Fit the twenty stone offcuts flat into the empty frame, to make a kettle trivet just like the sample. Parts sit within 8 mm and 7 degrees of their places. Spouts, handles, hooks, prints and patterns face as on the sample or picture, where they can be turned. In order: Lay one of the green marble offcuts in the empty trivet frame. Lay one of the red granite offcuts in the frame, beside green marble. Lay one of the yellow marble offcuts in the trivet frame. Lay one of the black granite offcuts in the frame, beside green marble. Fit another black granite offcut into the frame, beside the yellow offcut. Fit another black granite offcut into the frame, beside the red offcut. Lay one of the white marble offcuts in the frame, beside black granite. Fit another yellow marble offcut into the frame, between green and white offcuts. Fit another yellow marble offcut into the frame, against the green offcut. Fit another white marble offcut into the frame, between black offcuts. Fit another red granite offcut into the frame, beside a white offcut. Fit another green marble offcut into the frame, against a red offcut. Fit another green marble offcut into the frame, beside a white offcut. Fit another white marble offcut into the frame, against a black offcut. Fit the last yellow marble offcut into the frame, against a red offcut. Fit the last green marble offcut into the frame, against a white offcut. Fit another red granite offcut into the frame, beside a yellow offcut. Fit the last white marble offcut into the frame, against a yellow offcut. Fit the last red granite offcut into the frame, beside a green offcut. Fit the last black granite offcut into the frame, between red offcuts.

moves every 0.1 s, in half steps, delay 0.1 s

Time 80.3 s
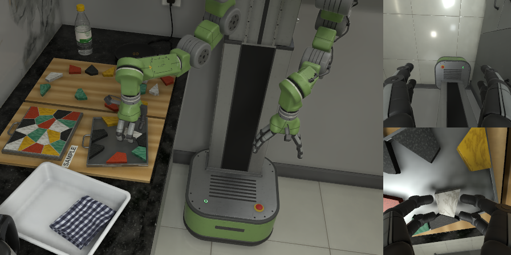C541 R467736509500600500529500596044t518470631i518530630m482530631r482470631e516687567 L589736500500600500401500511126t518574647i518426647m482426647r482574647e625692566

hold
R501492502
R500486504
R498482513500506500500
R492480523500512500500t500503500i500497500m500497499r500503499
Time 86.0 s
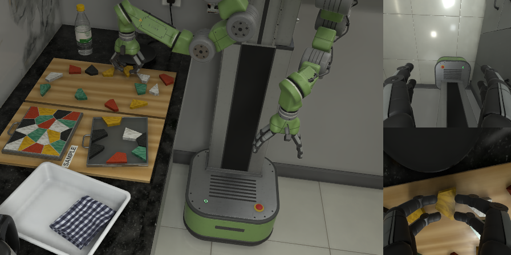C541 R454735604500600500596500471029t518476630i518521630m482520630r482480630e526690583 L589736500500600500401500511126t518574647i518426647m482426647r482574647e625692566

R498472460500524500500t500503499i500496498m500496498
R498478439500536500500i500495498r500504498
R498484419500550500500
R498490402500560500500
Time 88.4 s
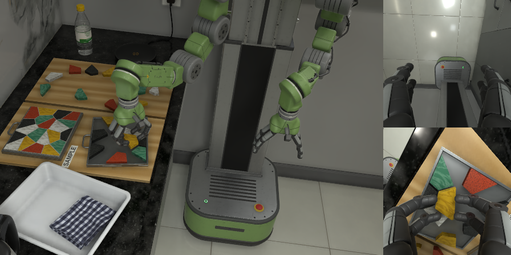C541 R467731498500600500417500445029t518476630i518521630m482520630r482480631e510696556 L589736500500600500401500511126t518574647i518426647m482426647r482574647e625692566

hold
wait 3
R502500503
R501500506
R499502507501498502500
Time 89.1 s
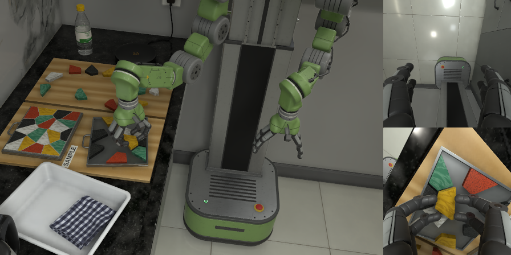C541 R467732498500600500417500445029t518476630i518521630m482520630r482480631e510697556 L589736500500600500401500511126t518574647i518426647m482426647r482574647e625692566

R499502507
R500504504500498500500e502494503 Le500502500
R501506502e501496502
R503508501e501500502
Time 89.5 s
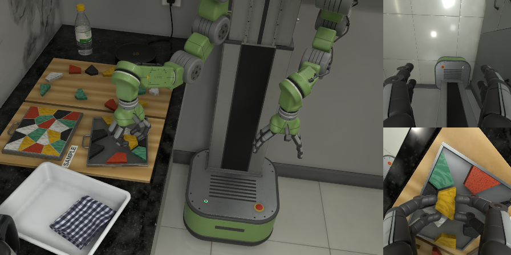C541 R466733499500600500417500443029t518476630i518521630m482520630r482480631e510696557 L589736500500600500401500511126t518574647i518426647m482426647r482574647e625692566

R504510503e503502501
R504506503e503500501
R504506503i500496498r500502499e504498503 Le500502500
R504502503t500501500i500499500m500499500r500501500
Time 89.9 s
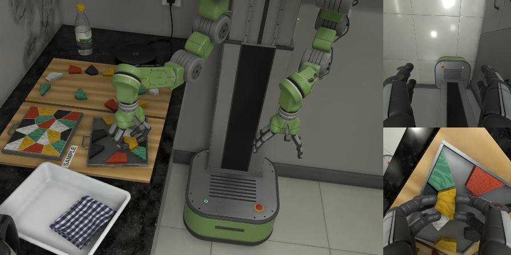C541 R466735499500600501418500443029t518476630i518521630m482520630r482480631e511697557 L589736500500600500401500511126t518574647i518426647m482426647r482574647e625692566

Rt500499500i500501500m500501500r500499500
Rt500498500i500502500m500502500r500498500
Rt500497500i500503500m500503500r500497500
Rt500497500i500505500m500506500r500494500
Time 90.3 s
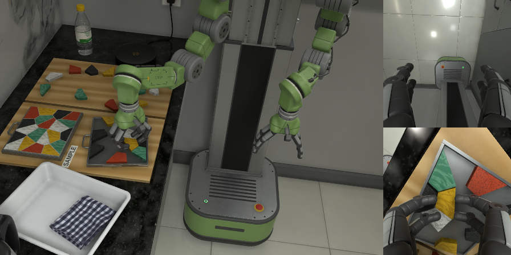C541 R467735499500600500418500443030t518475631i518521630m482520630r482480631e511696558 L589736500500600500401500511126t518574647i518426647m482426647r482574647e625692566

Rt500499500
hold
hold
hold
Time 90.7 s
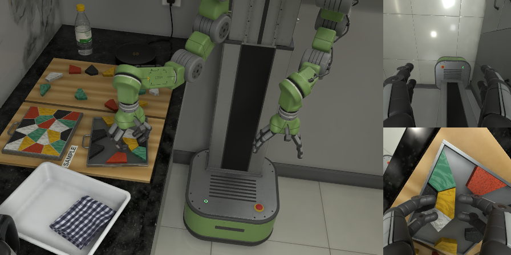C541 R467735499500600500418500443037t518473631i518526631m482526630r482474631e511696558 L589736500500600500401500511126t518574647i518426647m482426647r482574647e625692566

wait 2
R503494501
R501488502
R498482513500496500500
R495478524500488500500t500503500i500498500m500498500r500502500
R489478543500478500500t500504499i500497499m500497499r500503499
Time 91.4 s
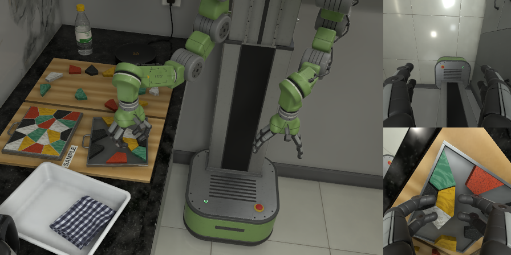C541 R466733500500600500418500442037t518473631i518526631m482526630r482474631e511695558 L589736500500600500401500511126t518574647i518426647m482426647r482574647e625692566

R484482562500470500500t500502500i500498500m500498500r500502500
R477488582500460500500t500501499i500498499m500498499r500502499
R471494599500450500500t500503499i500496498m500496498r500505498
R466496611503444501500
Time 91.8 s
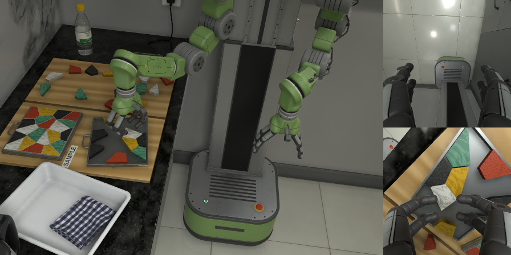C541 R463730512500600500433500426032t518476630i518524630m482524630r482476630e513693565 L589736500500600500401500511126t518574647i518426647m482426647r482574647e625692566

R465498618503440501500t500499501i500501501m500501501r500499501
R465500621503438501500
R463500622502438499500
R463498622502438499500
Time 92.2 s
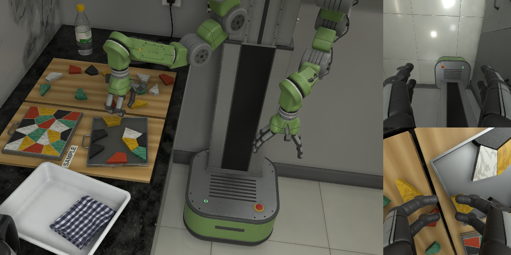C541 R455730537500600500471500404030t518477630i518523630m482523630r482478630e518690575 L589736500500600500401500511126t518574647i518426647m482426647r482574647e625692566

R464500623501438502500
R464500623501438502500
R464500623503438501500
R463498622503438501500
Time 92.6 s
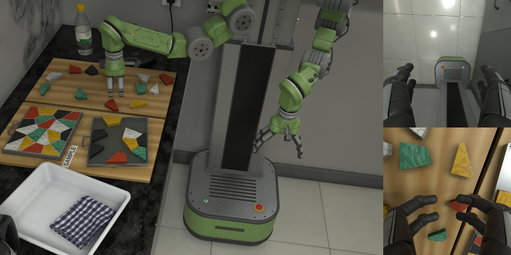C541 R447730563500600499517499401032t518476630i518524630m482524630r482476631e520686580 L589736500500600500401500511126t518574647i518426647m482426647r482574647e625692566

R464498619503440501500e474492515
R467498608503446501500e468500516
R472500594503452501500e470496517
R478506574503462501500e477494515
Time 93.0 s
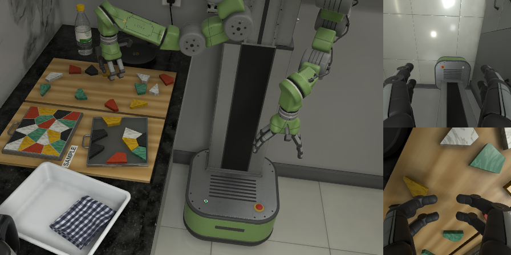C541 R440729588500600499557499418032t518476630i518524630m482524630r482476631e514684584 L589736500500600500401500511126t518574647i518426647m482426647r482574647e625693566

R482512558501472502500e482498512
R489512538501480502500e489502509
R495510524501488502500e496502505
hold
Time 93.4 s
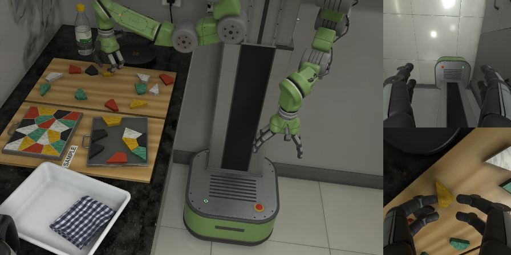C541 R435732601500600499574499433032t518476630i518524630m482524630r482476631e510683586 L589736500500600500401500511126t518574647i518426647m482426647r482574647e625692566

R502502503
hold
hold
hold
R500506500
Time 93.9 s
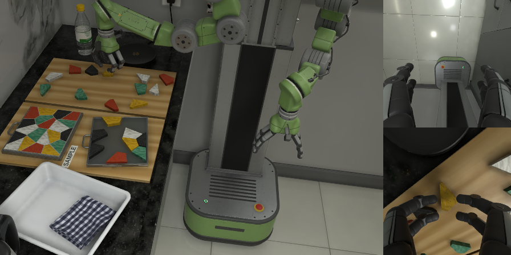C541 R435733602500600500576500435032t518476630i518524630m482524630r482476631e510683587 L589736500500600500401500511126t518574647i518426647m482426647r482574647e625692566

R500514500
R501518502
R503518501
R503516501
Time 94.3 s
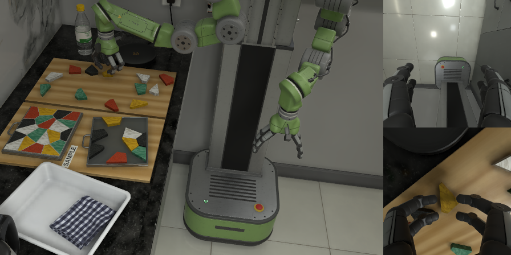C541 R435735602500600500576500435032t518476630i518524630m482524630r482476631e510685587 L589736500500600500401500511126t518574647i518426647m482426647r482574647e625692566

R503512501t500503500i500497500m500498500r500503500
Rt500505500i500495500m500495500r500505500
Rt500505500
Ri500495500m500495500r500505500
